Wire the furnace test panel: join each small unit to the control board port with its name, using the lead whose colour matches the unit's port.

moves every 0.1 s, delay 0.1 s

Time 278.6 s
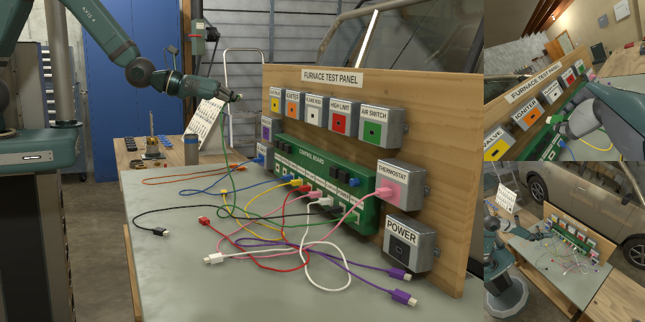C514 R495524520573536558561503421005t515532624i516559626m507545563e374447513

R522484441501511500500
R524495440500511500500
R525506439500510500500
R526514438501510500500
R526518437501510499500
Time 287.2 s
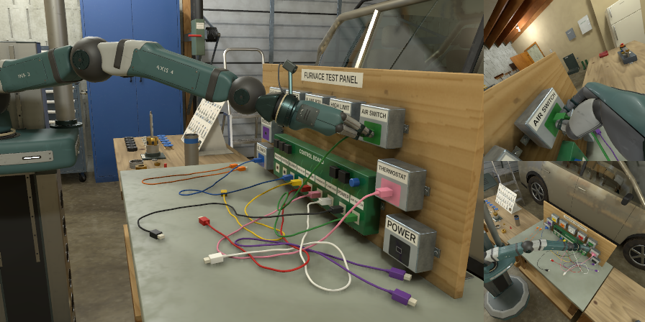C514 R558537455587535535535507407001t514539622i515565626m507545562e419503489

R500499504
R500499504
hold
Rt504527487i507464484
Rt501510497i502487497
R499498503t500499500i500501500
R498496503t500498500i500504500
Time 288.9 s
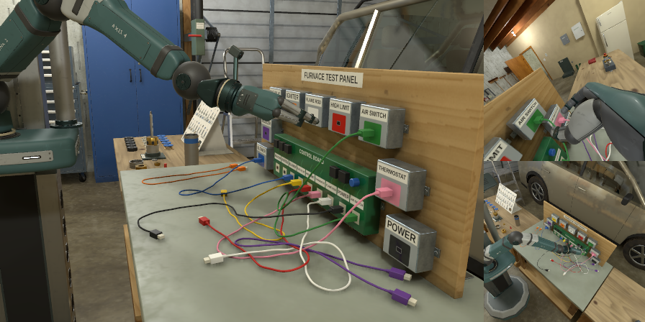C514 R526532453589536530530506405019t515524625i515571626m506543573e399468491

R460534527498497503500
R462537531498496504500
R463538532498496503500
R466536530498496503500
R471531527498496503500
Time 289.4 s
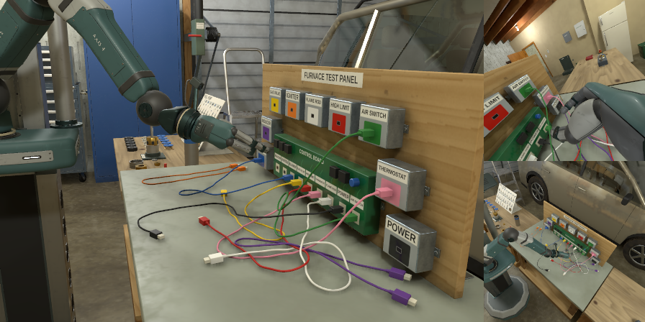C514 R505550468585541533535503406019t515523625i515571626m506543574e396463495

R479522520
R487514514499498501500
R494507508
R498503503
hold
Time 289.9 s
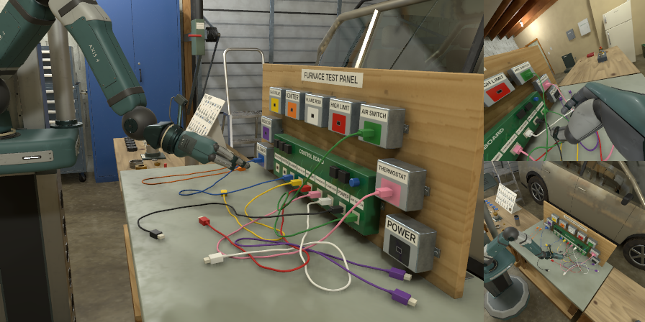C514 R499557474583543535538502407019t515523625i515571626m506543574e396463496

hold
hold
B495500500
B485500500
B474500500
B464500500
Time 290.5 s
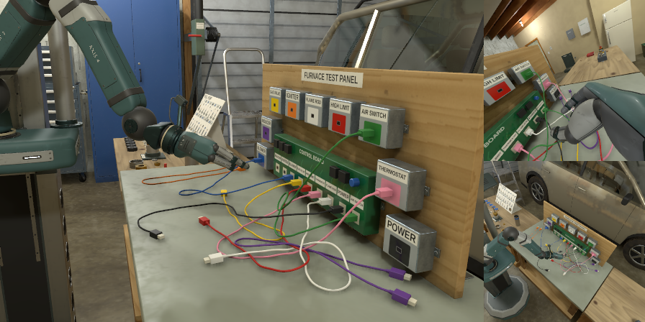C514 R498557477583543535538503407019t515523625i515571626m506543574e394463502

B455500500
B447500500
B441500501
B436500501
B432500500
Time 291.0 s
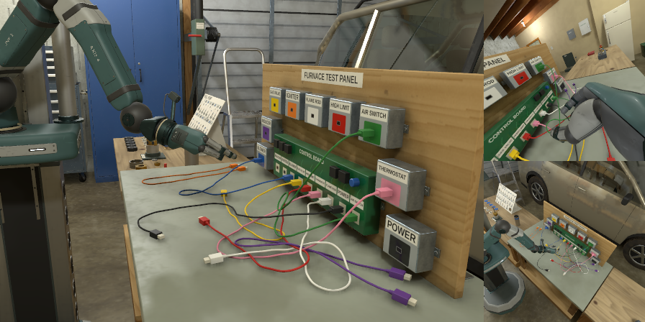C514 R489557503583543535538503407019t515523625i515571626m506543574e386463528

B430500500
B430500500
R500500500 B431500500
B435500500
B440500500
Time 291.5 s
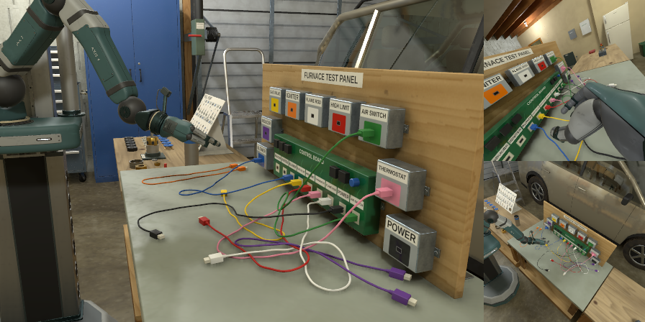C514 R478557537583543535538503407019t515523625i515571626m506543574e374463563

B446500500
B454500500
B463500501
B473500501
B483500500
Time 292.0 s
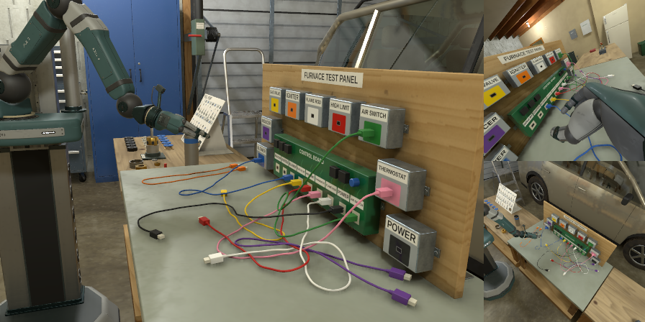C514 R470557561583543535538502407019t515523625i515571626m506543574e367463584

hold
hold
hold
hold
hold
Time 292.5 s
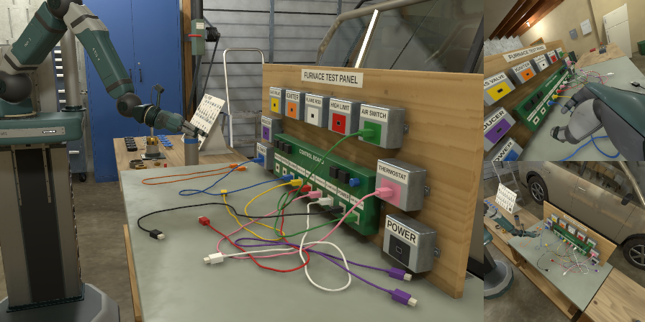C514 R469557563583543535538503407019t515523625i515571626m506543574e367463586

hold
R500501501
R498504506500499500500
R496509513499498501500
R493518523498496502500
